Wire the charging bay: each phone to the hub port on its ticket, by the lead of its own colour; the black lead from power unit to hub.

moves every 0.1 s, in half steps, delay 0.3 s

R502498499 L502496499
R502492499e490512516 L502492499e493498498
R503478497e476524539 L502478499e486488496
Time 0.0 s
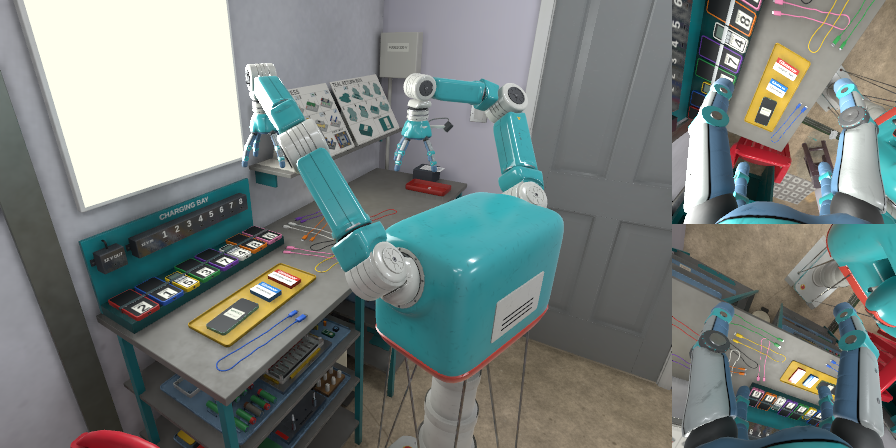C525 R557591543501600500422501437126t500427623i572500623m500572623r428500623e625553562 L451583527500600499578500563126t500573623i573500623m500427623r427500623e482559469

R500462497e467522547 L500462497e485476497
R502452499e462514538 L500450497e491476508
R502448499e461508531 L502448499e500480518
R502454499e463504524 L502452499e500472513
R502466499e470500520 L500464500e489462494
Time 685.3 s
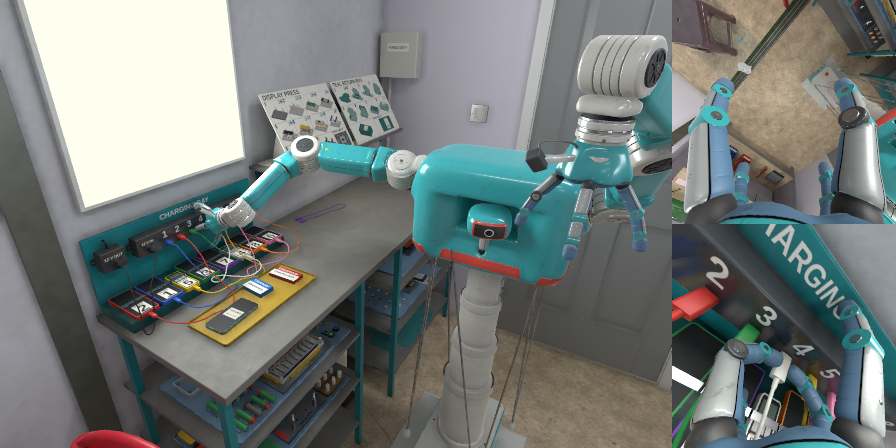C525 R385648560425543550555500583010t500489611i576500622m500513612r425500621e475592575 L584568378500600500417500555126t500573623i573500623m500427623r427500623e633546420

R494498508t500523476i502500499m500468462r498500500
R495498507t500513488i509500496m500478480r492500497
R497498505t500499497i516500491m500496495r486500492
R500498503t500493500i515500491m500504500r485500491
R500496500t500493500i513500491m500505500r488500491
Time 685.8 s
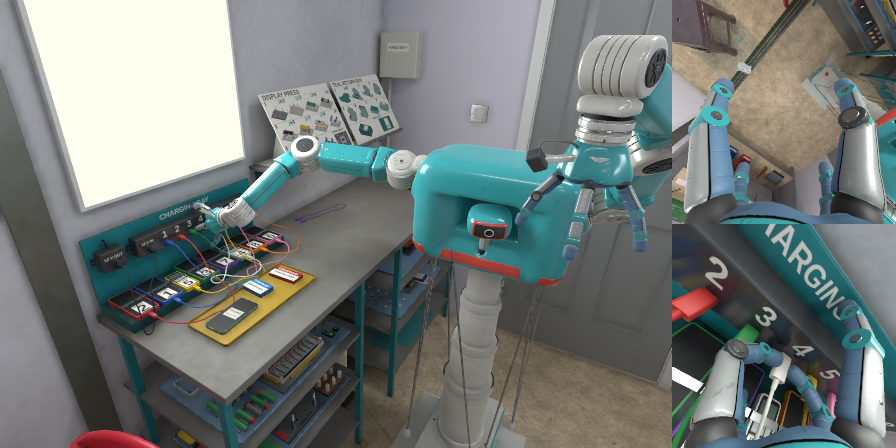C525 R385648560425543550555500583010t500489611i576500621m500513612r423500621e475592575 L584568378500600500417500555126t500573623i573500623m500427623r427500623e633546420

R505494496t500494501m500506501r491500493
R510492494499500498500m500503501
R513488491m500501500
R524482485496500495500t500500501
R537474479495498491500t500501500
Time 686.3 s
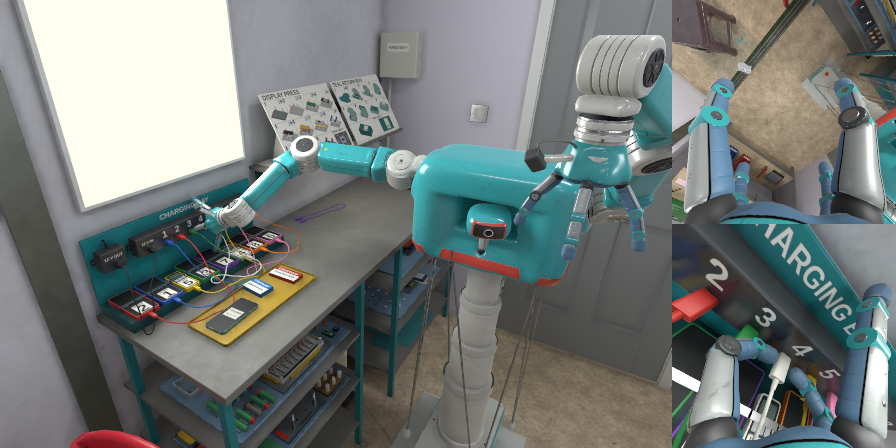C525 R386648560425542550555500583022t500482611i594500610m500517611r406500610e475592575 L583568378500600500417500555126t500573623i573500623m500427623r427500623e633546420

R551468470490498485500
R560466462485500476500t500501500i502500498
R572472454478500466500
R579480448473500460500
R584490444472500458500i503500498
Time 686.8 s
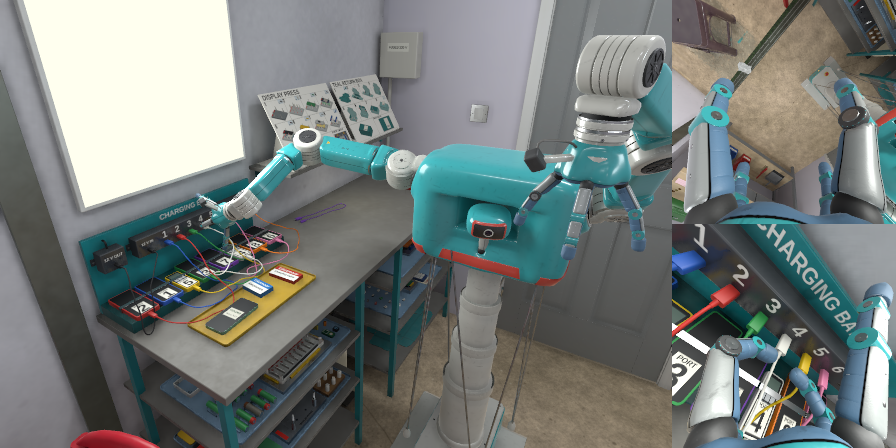C525 R395643554429552546555500584022t500482611i594500610m500518611r404500609e476587579 L583568378500600500417500555126t500573623i573500623m500427623r427500623e633546420

R584502441472500458500
R574518439477500464500i502500498
R566532438482500473500
R558540442487502479500e488510476
R551542449490502485500
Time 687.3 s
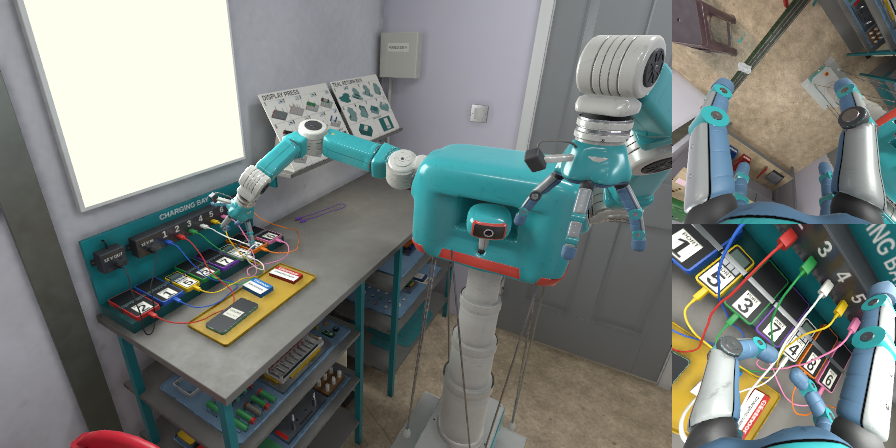C525 R418641538454584530555500584022t500483611i596500609m500518611r404500609e479580582 L583568378500600500417500555126t500573623i573500623m500427623r427500623e633546420

R537532457492500491500
R528524474496500493500
R514512488
hold
hold
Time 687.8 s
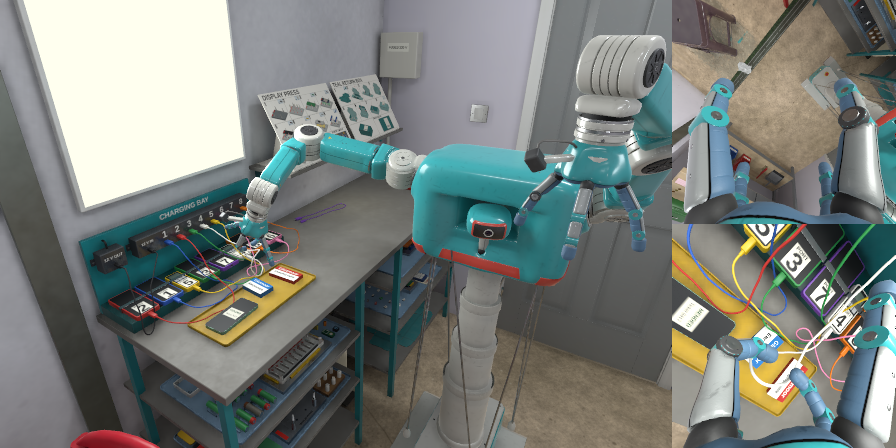C525 R431652524468592521555500584022t500483611i596500608m500518611r404500609e477583577 L583568378500600500417500555126t500573623i573500623m500427623r427500623e633546420

hold
hold
hold
hold
R500496503
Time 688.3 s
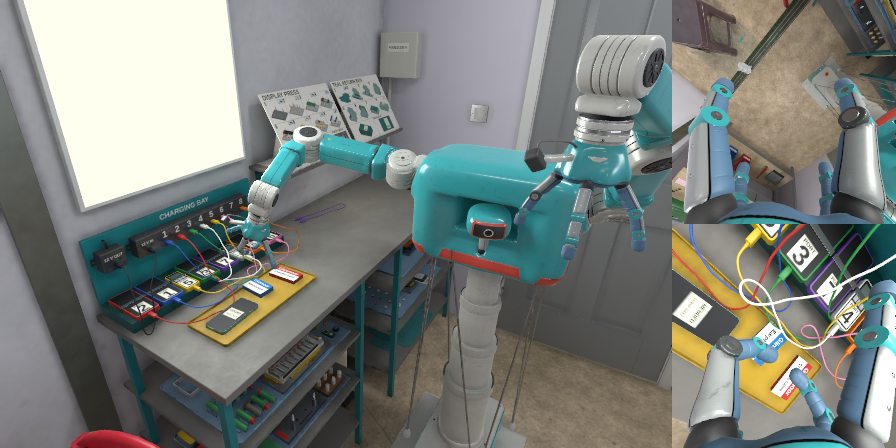C525 R432653523469593521555500583022t500483611i596500608m500518611r404500609e476584576 L583568378500600500417500555126t500573623i573500623m500427623r427500623e633546420

hold
hold
R501498502
R504500502499498498500
R517504498496494495500
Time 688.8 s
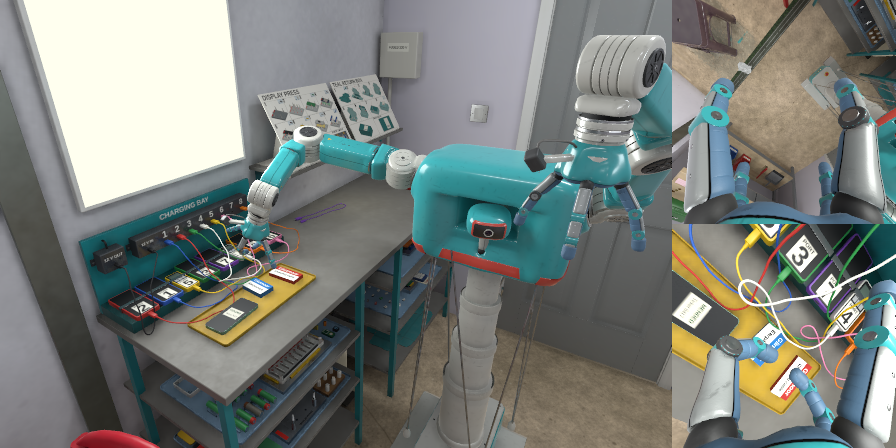C525 R432653523469593521555500583022t500483611i596500608m500518611r404500609e476584576 L583568378500600500417500555126t500573623i573500623m500427623r427500623e633546420

R533510493492490491500
R551516488490484485500
R562522489489480481500
R555520490489482481500
R540512492493488485500
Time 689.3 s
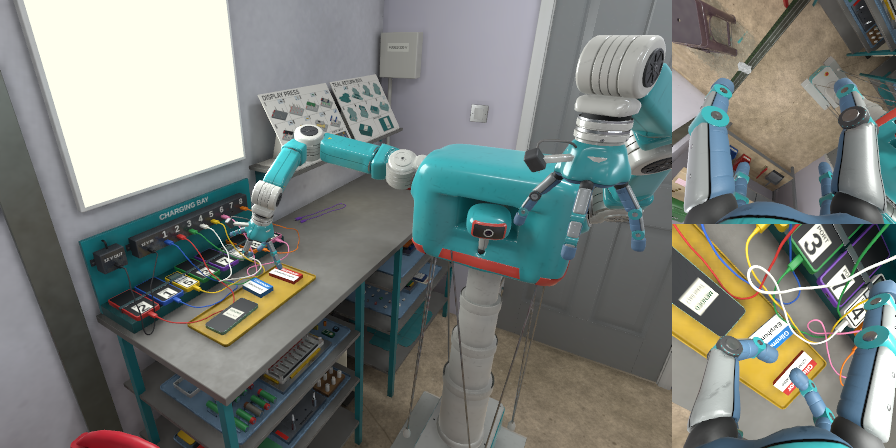C525 R437655522473595516550500586022t500483611i596500608m500518611r404500609e477583577 L583568378500600500417500555126t500573623i573500623m500427623r427500623e633546420

R523506496498494491500
hold
hold
hold
B499500499
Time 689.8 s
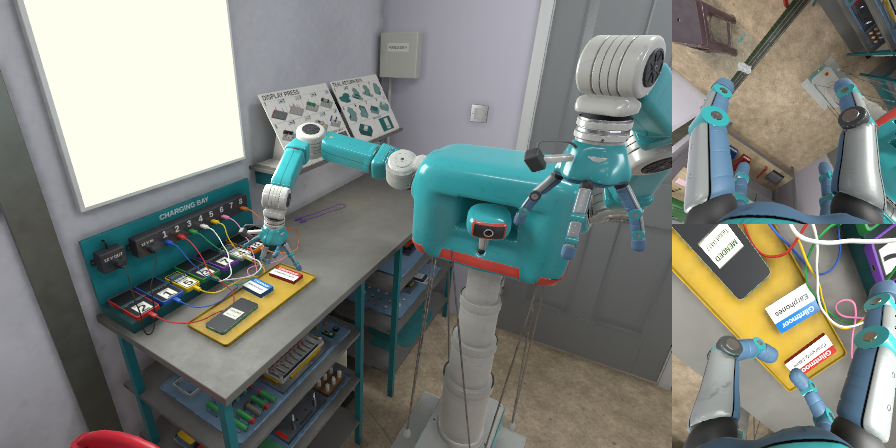C525 R448659519484598507540500592022t500483611i596500608m500518611r404500609e478582580 L583568378500600500417500555126t500573623i573500623m500427623r427500623e633546420

B494500499
L503496503 B487500499
B480500500
B473500501
B467500501
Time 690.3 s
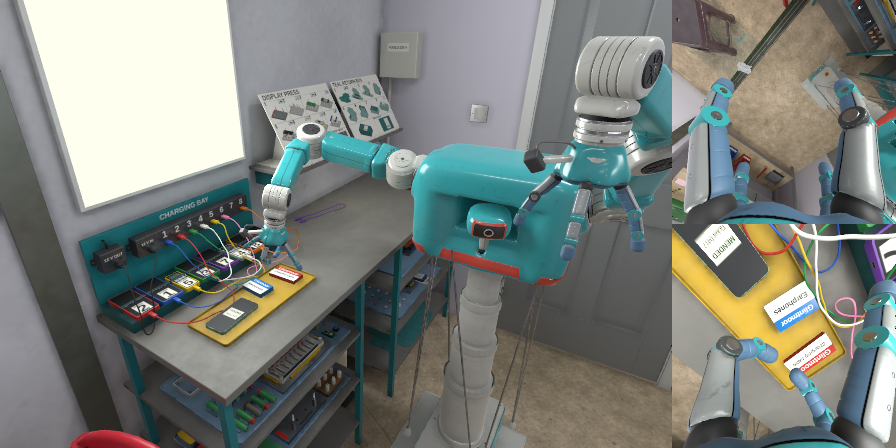C525 R449660521484598507540499592022t500483611i596500608m500518611r404500609e479582581 L584568379500600501417500555126t500573623i573500623m500427623r427500623e633546421

B461500501
B455500501
B450500501
B444500501
B440500501
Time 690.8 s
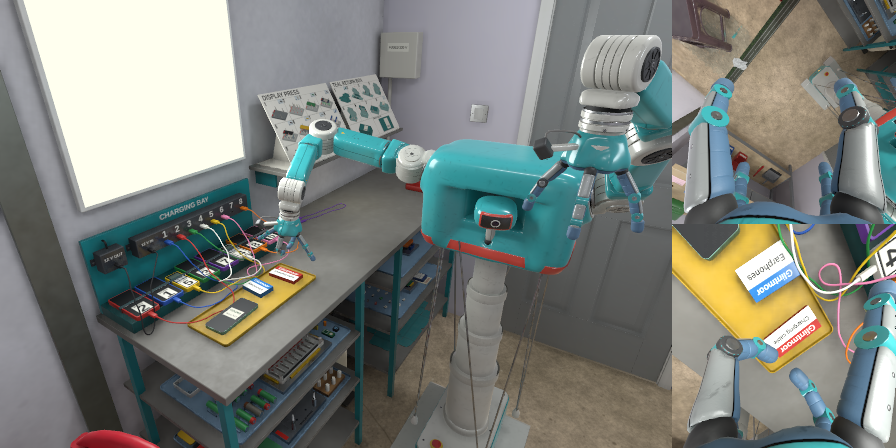C525 R459660536484598507540500592022t500483611i596500608m500518611r404500609e488582595 L594568394500600501417500556126t500573623i573500623m500427623r427500623e642546435

B436499501
B434499501
B432500500
B430500499
B428500499
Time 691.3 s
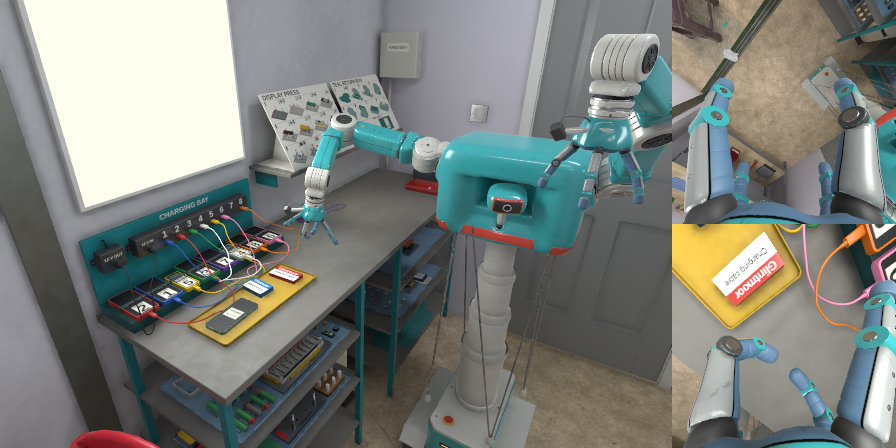C525 R477660563484598507540500592022t500483611i596500608m500518611r404500609e505582621 L612568421500600500417500555126t500573623i573500623m500427623r427500623e660546461

B428500499
B429500499
B431500499
B431500499
B433500499
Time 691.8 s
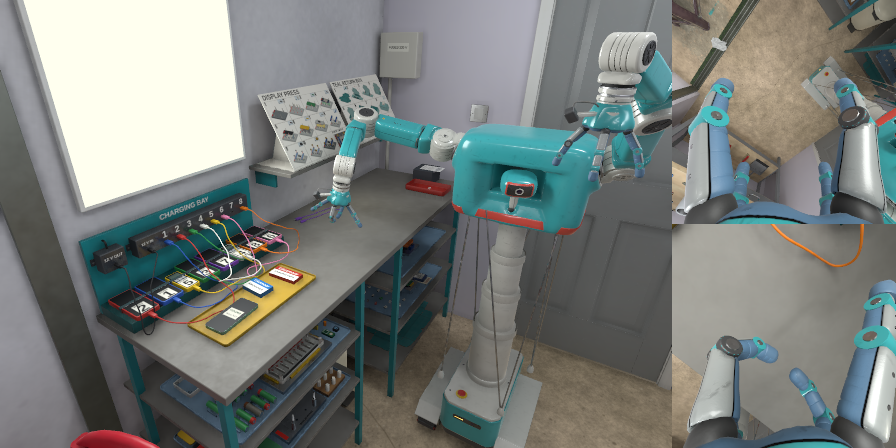C525 R499659596484598507540500592022t500483611i596500608m500518611r404500609e526582653 L634567454500600500417500555126t500573623i573500623m500427623r427500623e681546493

B438500499
B442500499
B446500499
B450500499
B455500499
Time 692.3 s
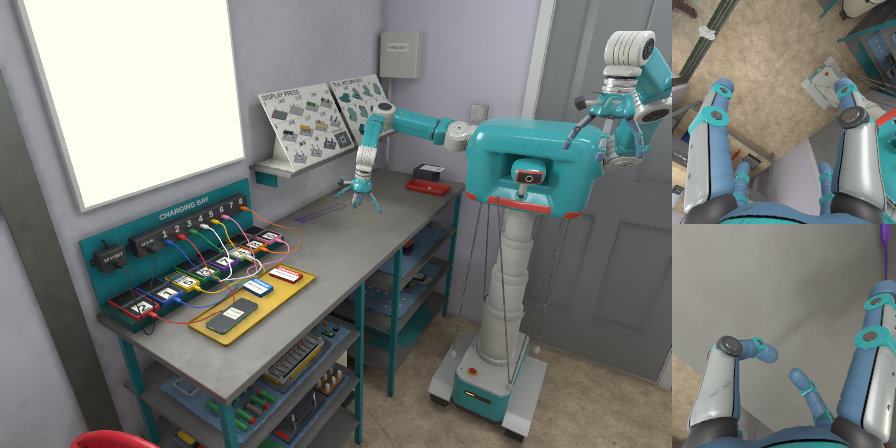C525 R519659626484598507540500592022t500483611i596500608m500518611r404500609e547582684 L654567485500600500417500555126t500573623i573500623m500427623r427500623e702546524

B462500499
B468500499
B475500499
B481500499
B487500499
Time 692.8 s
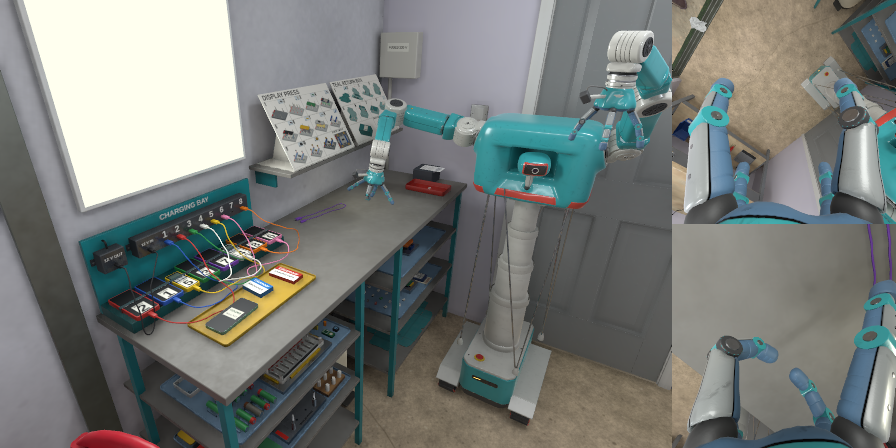C525 R533659647484598507540500592022t500483611i596500608m500518611r404500609e562582706 L668567506500600500417500555126t500573623i573500623m500427623r427500623e716546546

hold
hold
hold
hold
hold
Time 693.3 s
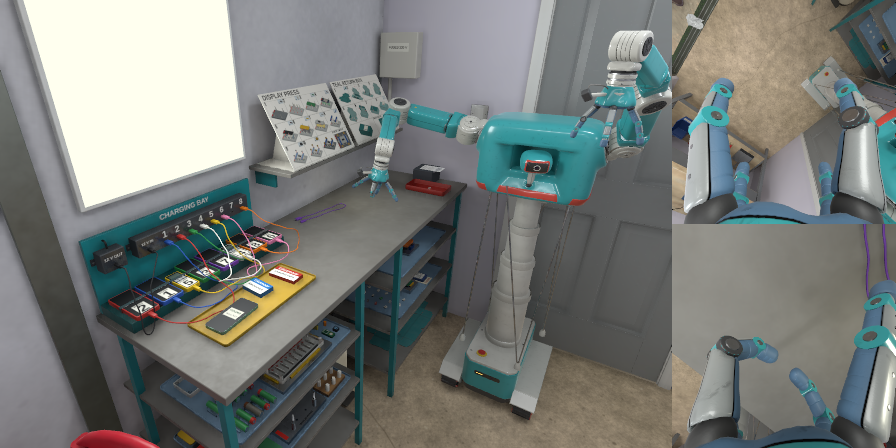C525 R537659653484598507540500592022t500483611i596500608m500518611r404500609e567582714 L672567512500600500417500556126t500573623i573500623m500427623r427500623e721546553

hold
hold
hold
hold
hold
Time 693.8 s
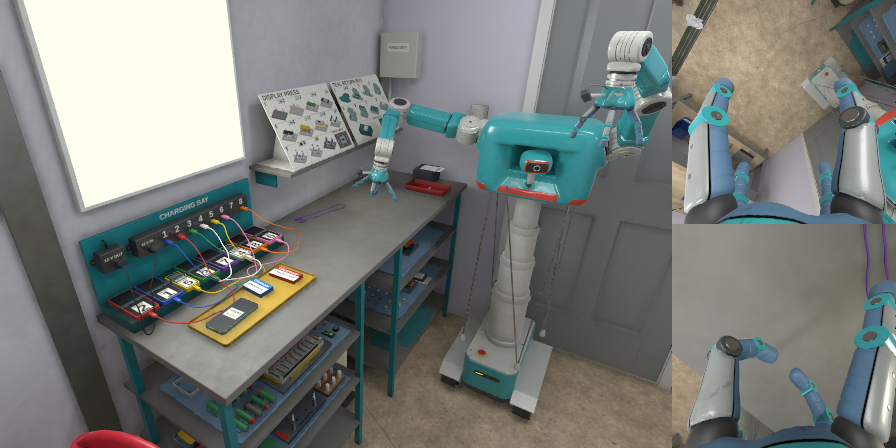C525 R537659653484598507540500592022t500483611i596500608m500518611r404500609e567582714 L671567511500600500417500556126t500573623i573500623m500427623r427500623e721546553

R482500510514494504500
R458504518529486506500
R436508526546478511500
R421510534557470514500
R416512538560464517500
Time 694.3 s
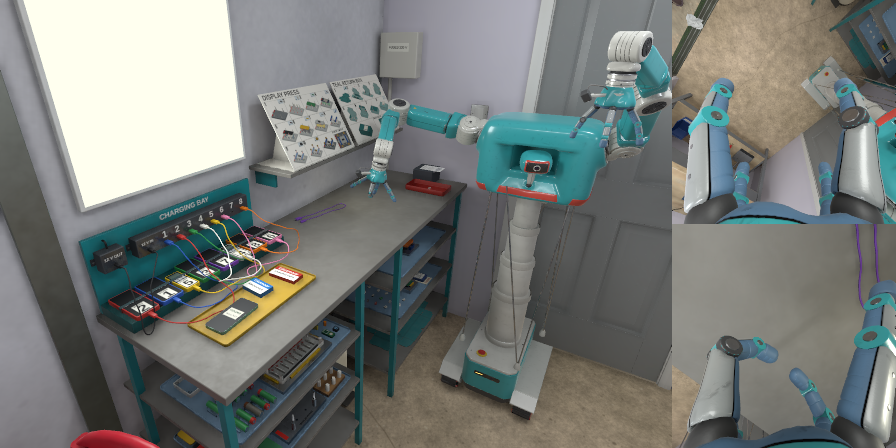C525 R534660654482597514537494593022t500483611i596500608m500518611r404500609e566583712 L671567511500600500417500556126t500573623i573500623m500427623r427500623e721546553

R413514540559462520500
R417518545553466518500
R423520548546470516500
R428522548539474514500
R430522547533476511500
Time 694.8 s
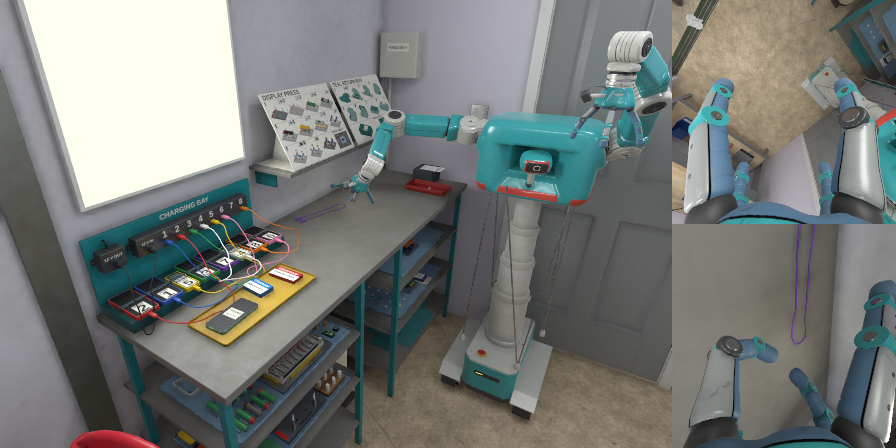C525 R511663664458575551514450585022t500483611i596500608m500518611r404500609e561593699 L671567511500600500417500556126t500573623i573500623m500427623r427500623e721546553

R437518546525482508500
R444514545515490505500
R451510542505496503500
R456510541
R463512534
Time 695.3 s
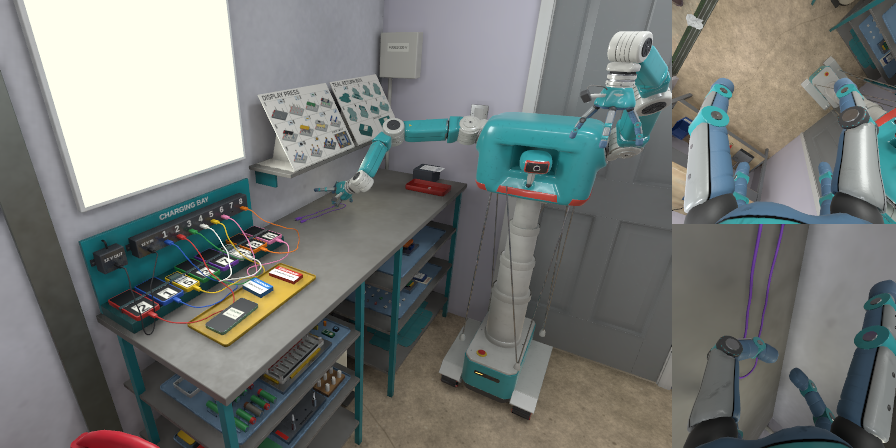C525 R491669677440552561504426568022t500483611i596500608m500518611r404500609e560601694 L671567511500600500417500556126t500573623i573500623m500427623r427500623e721546553

R471516528
R483518514
R494520508
R498518504
R498512501
